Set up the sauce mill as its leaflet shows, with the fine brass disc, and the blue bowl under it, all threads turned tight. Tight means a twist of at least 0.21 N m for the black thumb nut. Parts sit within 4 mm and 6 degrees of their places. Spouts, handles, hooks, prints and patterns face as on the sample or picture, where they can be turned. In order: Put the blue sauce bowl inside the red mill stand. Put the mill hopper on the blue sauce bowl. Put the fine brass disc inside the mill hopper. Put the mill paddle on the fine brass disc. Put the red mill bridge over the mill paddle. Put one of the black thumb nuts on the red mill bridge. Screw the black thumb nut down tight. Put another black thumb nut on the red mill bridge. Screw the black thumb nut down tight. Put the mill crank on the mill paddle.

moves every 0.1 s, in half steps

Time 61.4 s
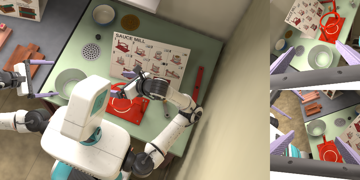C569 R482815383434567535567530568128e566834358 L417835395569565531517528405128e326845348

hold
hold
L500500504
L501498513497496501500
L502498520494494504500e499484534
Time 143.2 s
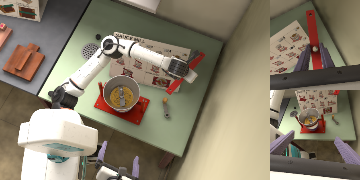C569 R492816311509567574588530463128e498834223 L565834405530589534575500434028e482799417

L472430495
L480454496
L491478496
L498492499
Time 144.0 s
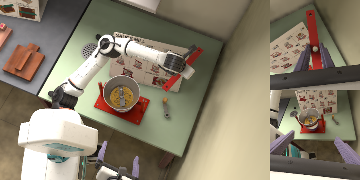C569 R492816312509567574588530463128e498834224 L560823405530589534575500434028e480795415

B489500523
L497498503 B482499538
B475499552
L495496502 B470498562
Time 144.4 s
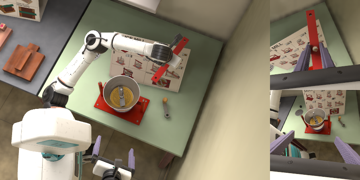C569 R485816319501567574591530472128e500834233 L543823419526589537582500442028e462795421

R499500502 B467498568
R497500501 B467498570
B468498568
B471498562
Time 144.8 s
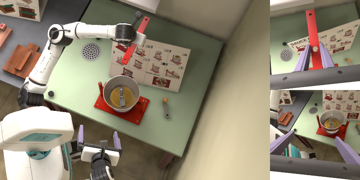C569 R467816333485567573595530492128e500834251 L503823443518589542592499460028e424795428

B475499552
B482499539
R503500499 L503500499 B489500523
L505500498 B494500509
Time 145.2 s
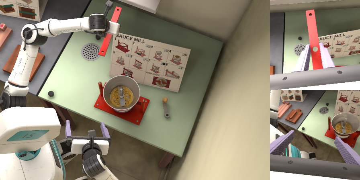C569 R455816339477567570595530503128e499834262 L477823452513589544596499472028e401795427

L505500498 B488500507
R501500498 B474499515
B459499525
B450499530
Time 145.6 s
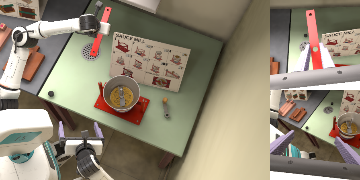C569 R446816337473567569595530508128e492834262 L463823451510589544597500477028e387795423

B449499531
B456499527
B469499518
B486500508
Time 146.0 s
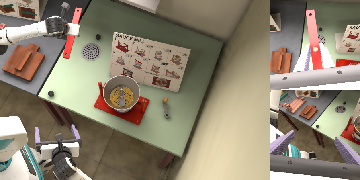C569 R425815333468567567594530515128e478834262 L433823449508589545599499484028e360795415

L506502500
hold
hold
hold
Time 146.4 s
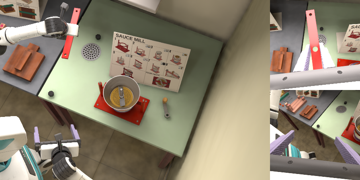C569 R425816334468567567594530515128e477834263 L433823449507589545599500484028e360795415

hold
hold
L508502491500508500500
L519506480500516500500
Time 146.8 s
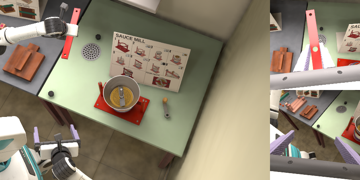C569 R425816334468567567594530515128e477834263 L434823448508589545598500482028e360795415

L531510468500524500500
L541514461500532500500
L545514456500536500500
L544516453500538500500
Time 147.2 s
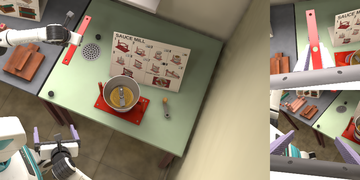C569 R425816334468567567594530515128e477834263 L442826440518589542592500461028e361796415

L544516451500538500500
L544518453500538500500
L545516454498538499500
L544518453498536499500
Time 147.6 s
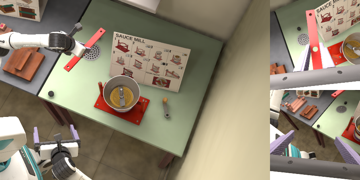C569 R425816334468567567594530515128e477834263 L451830430529589535577500436028e363799416

L544516453500536500500
L544518453500538500500
L543518451501538498500
L543518451501538498500
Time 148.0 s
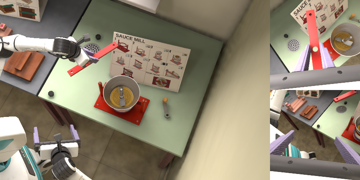C569 R425816334468567567594530515128e477834263 L461835419538589526556500417028e366801416

L542518453500536500500
L542518453498536499500e522508494
L542518453498536499500e522508494
L539520454500538500500e525512493
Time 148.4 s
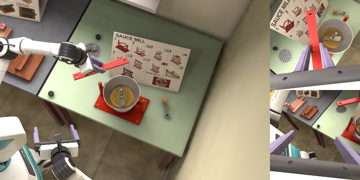C569 R425816334468567567594530515128e477834263 L470839409543589514531500405028e371804415

L539520454500538500500
L539522454500536500500
L540522452501536498500
L539524454501536498500
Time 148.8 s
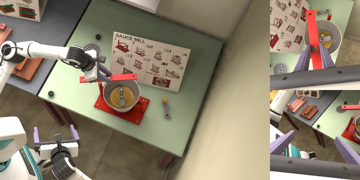C569 R425816334468567567594530515128e477834263 L479844399545589501503500400028e378807413

L538524455498538499500
L537526455498538499500
L533530458500536500500
L528532464501534498500
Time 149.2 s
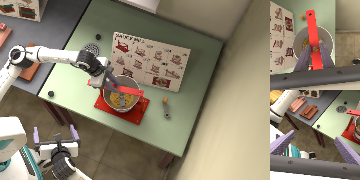C569 R425816334468567567594530515128e477834263 L487850389544589488475499403028e386812409

L520528474501526498500
L511520483500518500500
L506508492
hold
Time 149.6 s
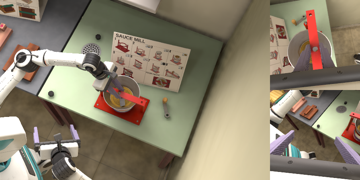C569 R425816334468567567594530515128e477834263 L490855385542589482461499408028e390815407

hold
hold
hold
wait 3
L505502515
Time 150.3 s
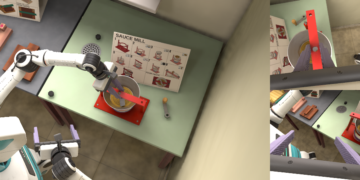C569 R425816334468567567594530515128e477834263 L490855385542589482461499408028e390815407

L510506528503502499500
L513512531
L511514526
L506516518
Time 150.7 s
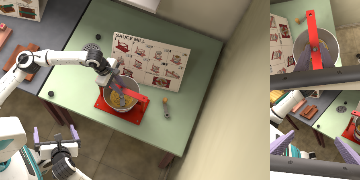C569 R425816334468567567594530515128e477834263 L492858391542589482460500408028e391817406

L501518507
L499520502
L500522500
L500520500
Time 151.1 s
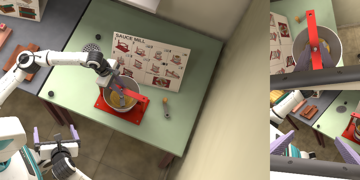C569 R425816334468567567594530515128e477834263 L492862392542589483461501408028e391819407

L500514500
L500508500
hold
hold
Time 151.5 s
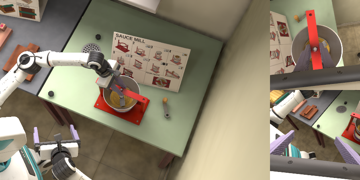C569 R425816333468567567594530515128e477834263 L492863391541590483460501408028e392819407

hold
L500496500
L500492500497498497500
hold
L500498500497498497500
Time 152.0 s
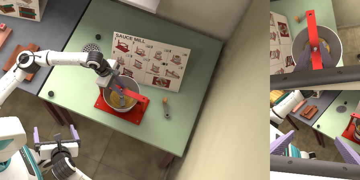C569 R425816334468567567594530515128e477834263 L492862392542589482461500408028e391820408

L501504498
L500508500
hold
hold
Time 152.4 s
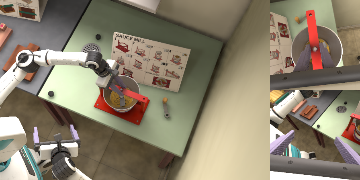C569 R425816333468567567594530515128e477834263 L492863391544588481461500408028e390821409

hold
L500496500
L500490500500500504500
L500492500502502505500
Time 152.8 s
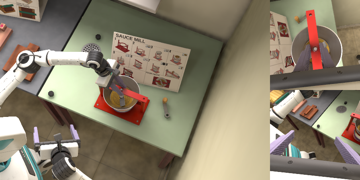C569 R425816334468567567594530515128e477834263 L492862391542589481461499408028e391820408

L501498498503502503500
L501506498
L500508500
hold
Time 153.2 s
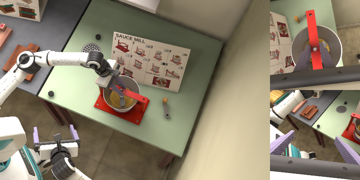C569 R425816334468567567594530515128e477834263 L492863391541589482461500408028e391820407

hold
L502500501
hold
hold
L500506500
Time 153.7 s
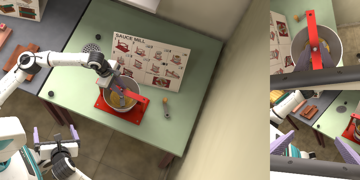C569 R425816333468567567594530515128e477834263 L492864391541590482461499408028e392820407

L500512500
L500514500
L500520500
hold
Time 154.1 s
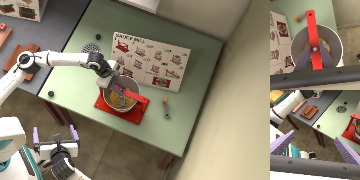C569 R425815333468567567594530515128e477834263 L492864391542589482461500408028e391820408

L499522502499500502500
hold
hold
L500514500
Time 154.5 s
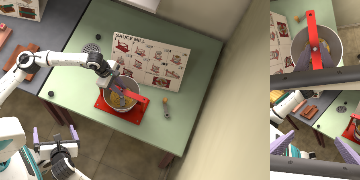C569 R425816333468567567594530515128e477834263 L492864391542589482461500408028e391821408

L500506500
L500496500
L500488500
L497486501
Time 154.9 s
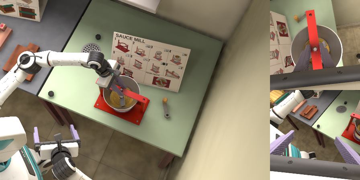C569 R425816334468567567594530515128e477834263 L492863391541589482461499408028e392820407

hold
L497502501498500499500
L500508500
hold
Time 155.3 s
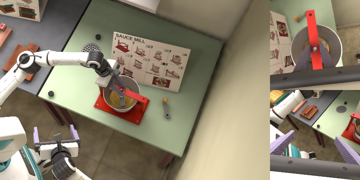C569 R425816334468567567594530515128e477834263 L492864391541589481461499408028e391820408

hold
hold
L499506502
L500512500
L500514500
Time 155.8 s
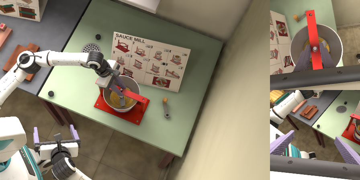C569 R425816333468567567594530515128e477834263 L492865391541589481461499408028e391821408

L500512500
L500508500
hold
hold
